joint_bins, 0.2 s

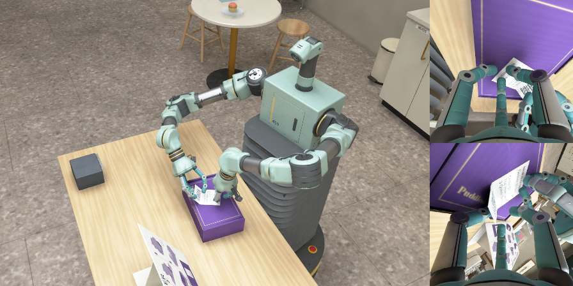R joints 62 37 -60 96 -102 79 115, 514 -50 909, -1 74 -67, -1 67 74, 34, tips 0 -24 147, 21 12 147, -22 13 146. L joints 107 19 -116 107 -93 64 84, 442 8 894, -3 -20 -98, 93 35 -10, 18, tips 0 18 146, 15 -9 146, -14 -8 147. Torso joints 317. Base. Camera 1201 770 2127, -51 -54 -67, -75 66 4

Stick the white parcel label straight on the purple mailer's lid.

127 129 128 128 128 128 127 44 128 130 128 126 127 128 130 127 128 128 128 128 128 128 128 128 34 128 128 128 128 128 128 128 128 128 128 128 128 128
